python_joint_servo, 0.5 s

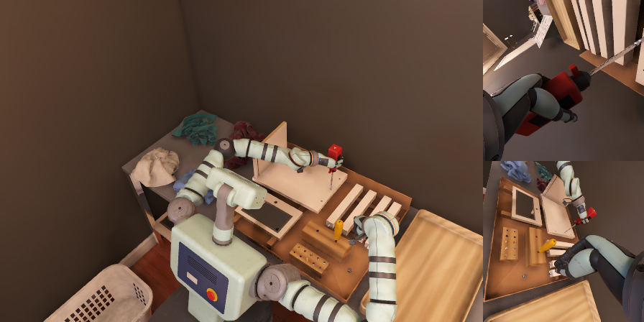R joints 154 121 -99 118 155 -100 20, 402 -343 300, 0 0 -100, 70 71 0, 0, tips 10 34 104, 17 41 105, 4 42 105. L joints 124 39 -97 78 35 -24 16, 740 -71 245, 96 -2 -30, 2 100 0, 17, tips 10 -17 107, 18 -51 100, 4 -41 98. Torso joints 111. Base. Camera -337 -603 1373, 50 52 -69, 65 -75 -9
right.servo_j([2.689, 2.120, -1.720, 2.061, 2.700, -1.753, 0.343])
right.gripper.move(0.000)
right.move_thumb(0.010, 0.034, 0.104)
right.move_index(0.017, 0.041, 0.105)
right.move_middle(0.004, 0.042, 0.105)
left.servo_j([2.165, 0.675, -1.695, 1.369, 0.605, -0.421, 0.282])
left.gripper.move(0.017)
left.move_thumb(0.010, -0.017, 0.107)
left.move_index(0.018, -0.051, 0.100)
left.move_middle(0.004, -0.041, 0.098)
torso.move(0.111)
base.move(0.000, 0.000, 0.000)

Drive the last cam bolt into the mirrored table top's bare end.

right.servo_j([2.688, 2.118, -1.722, 2.058, 2.699, -1.751, 0.342])
right.move_thumb(0.009, 0.037, 0.103)
right.move_index(0.018, 0.039, 0.104)
right.move_middle(0.003, 0.040, 0.104)
left.servo_j([2.160, 0.669, -1.696, 1.361, 0.603, -0.418, 0.280])
left.gripper.move(0.002)
left.move_thumb(0.011, -0.039, 0.103)
left.move_index(0.016, -0.029, 0.089)
left.move_middle(0.005, -0.030, 0.089)
